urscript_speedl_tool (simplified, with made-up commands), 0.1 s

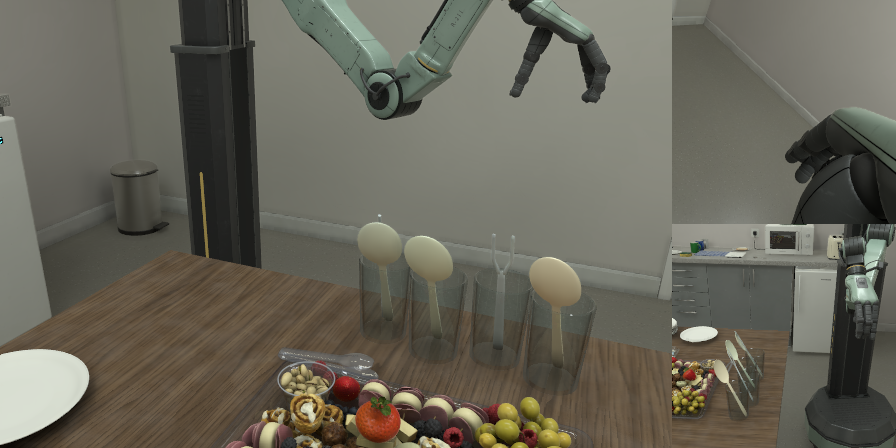R 404 152 1083, 0 100 0, 97 0 -23, 111, tips 19 -13 148, 25 125 149, 5 109 149, -16 116 146. Camera 490, 0 36 93, 100 -1 0

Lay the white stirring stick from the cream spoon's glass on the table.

speedl(in_tool([0.000, 0.000, 0.000, 0.00, 0.00, 0.00]), a=5)
rq_move(74)
set_thumb([0.000, 0.000, 0.000])
set_index([-0.014, 0.000, -0.005])
set_middle([0.007, -0.104, -0.178])
set_ring([0.014, -0.148, -0.269])
